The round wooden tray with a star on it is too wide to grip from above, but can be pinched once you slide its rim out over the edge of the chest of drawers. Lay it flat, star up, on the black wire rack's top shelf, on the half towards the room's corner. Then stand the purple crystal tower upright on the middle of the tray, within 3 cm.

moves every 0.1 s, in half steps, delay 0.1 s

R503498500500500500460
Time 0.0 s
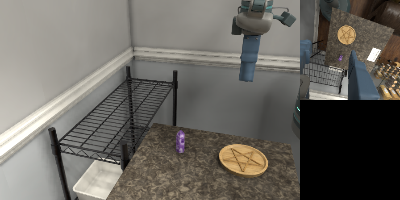C526 R555562398499600500468500405090e627450437

R503498500500502500460
R503502500497506500460
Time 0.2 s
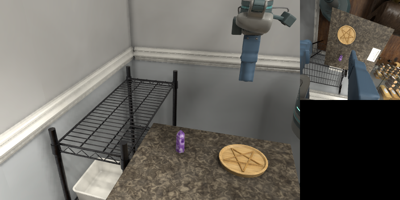C526 R555562398499600500468500405090e627450437

R503506497493514498500
R501512496489522497474
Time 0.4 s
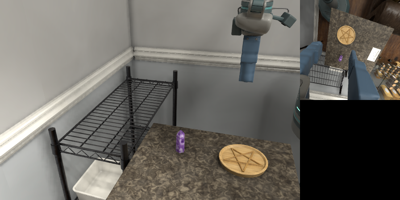C526 R555563397500600499465499406058e627450437

R502518493487528496500
R500522492487532496500
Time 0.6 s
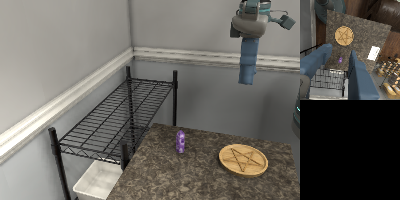C526 R555565397501600494457495410045e626450437

R500524489487536496500
R502528490485536495500
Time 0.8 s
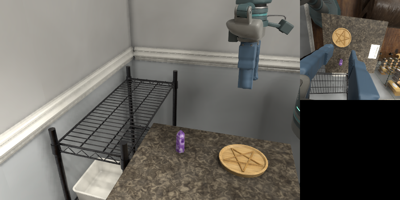C526 R554567396502600491449493414045e625451438

R500530492485536495500
R500532492485536495500
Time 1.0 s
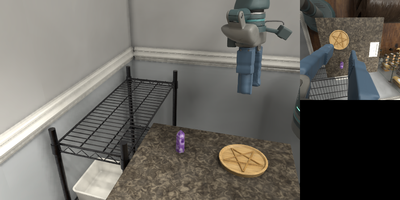C526 R554570394502599484436489424045e623451438

R500534489485536495500
R500536489485536495500
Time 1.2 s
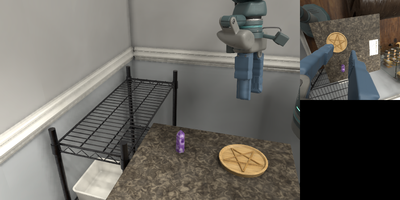C526 R554574393501598479427487433045e622452438

R499538490485534495500
R499540490485534495500
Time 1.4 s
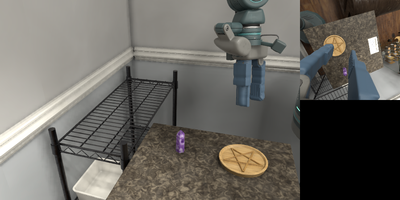C526 R554578392500597474419485444045e620453438

R499544490485534495500
R499546490485536495500
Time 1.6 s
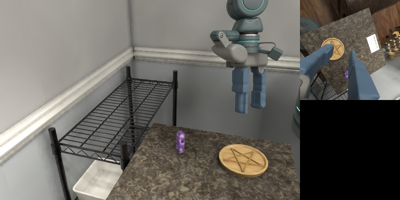C526 R553583391499595469412484455045e618455438

R499546490485536495500
R500548492486536497500
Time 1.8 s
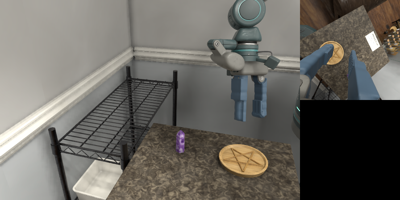C526 R553586390497594465408483464045e615456437

R499550490486536497500
R499554490485536495500
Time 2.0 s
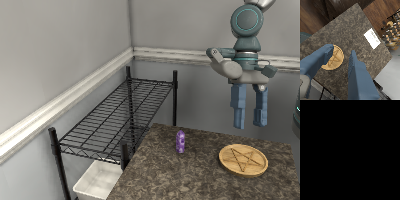C526 R552593389493591460403483480045e612458437

R497556491485536495500
R497558491485536495500
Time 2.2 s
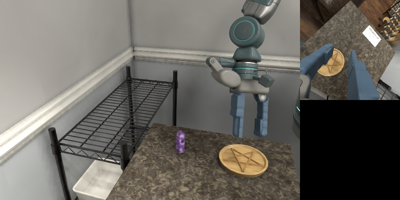C526 R552599387489589456401485493045e609461436

R499560490485536495500
R499562490483536497500
